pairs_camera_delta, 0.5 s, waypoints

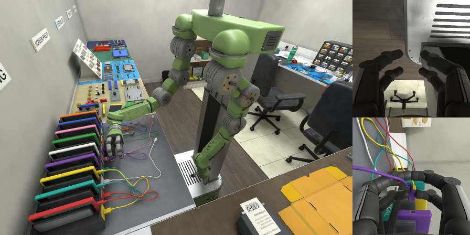R -258 172 675, 28 65 -70, 4 -74 -67, 0, tips 19 -5 131, 18 4 131, -18 12 130, -18 -12 129. L 203 432 1122, 21 70 68, -35 -60 72, 30, tips 18 23 147, 18 -23 147, -18 -23 147, -18 23 147. Base. Camera 1495, 4 -78 -63

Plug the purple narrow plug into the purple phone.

R: position x=-17 y=+4 z=-6 rotation rx=-1.9 ry=+1.6 rz=+0.7 thumb thumb_x=-1 thumb_y=+15 thumb_z=-13 index index_x=+0 index_y=-25 index_z=-21 middle middle_x=+0 middle_y=-24 middle_z=-17 ring ring_x=+0 ring_y=+24 ring_z=-16 | L: position x=+0 y=+0 z=+0 grip=+1 thumb thumb_x=+0 thumb_y=+0 thumb_z=-1 index index_x=+0 index_y=+0 index_z=+0 middle middle_x=+0 middle_y=+0 middle_z=+0 ring ring_x=+0 ring_y=+0 ring_z=+1 | base forward=+0 left=+0 turn_left=+0.0
